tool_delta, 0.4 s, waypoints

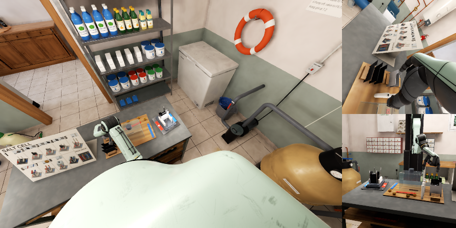R -450 759 351, -1 96 27, -100 0 -4, 64, tips 20 -1 149, 19 112 150, 8 52 90, -13 48 79. Base. Camera 940, 0 82 58, 100 0 0

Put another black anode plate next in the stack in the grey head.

R526540516490499467499t500500500i500501500m500500500r500500499 B500500500
